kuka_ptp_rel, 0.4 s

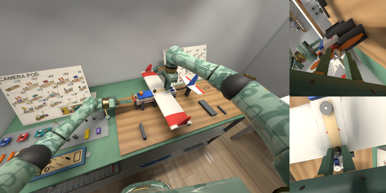R joints 84 27 -74 63 113 -114 -28, 607 -218 149, 0 1 -100, 99 17 0, 18. L joints 46 24 -47 67 138 -62 154, 563 32 99, 16 -97 -20, 68 26 -69, 29. Torso joints 326. Base. Head -8 46. Camera 150 -11 563, 69 -10 -72, -14 -99 0

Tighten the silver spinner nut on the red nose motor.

R: GRIP(12.1)
L: PTP_REL {A1 0.64, A2 0.34, A3 -1.63, A4 -0.20, A5 1.18, A6 1.00, A7 6.93}
